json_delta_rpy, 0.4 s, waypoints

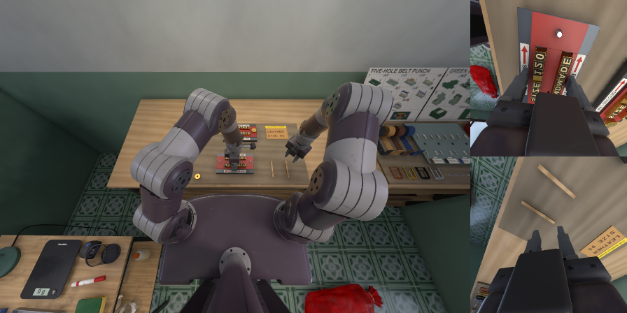R 371 -282 99, 0 0 -100, 70 71 0, 35. L 372 2 43, 0 -1 -100, 100 -1 0, 76. Base. Head 0 62. Camera 7 -2 793, 47 0 -88, 0 -100 0

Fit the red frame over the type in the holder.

{"right": {"position": {"x": 0.0, "y": 0.2, "z": 0.1}}, "left": {"position": {"x": -1.1, "y": 0.3, "z": -0.7}, "rotation": {"roll": 0.0, "pitch": 0.1, "yaw": 0.0}, "grip": 0.96}, "base": {"forward": 0.0, "left": -0.1, "turn_left": 0.0}, "head": {"pan": 0.0, "tilt": -0.1}}
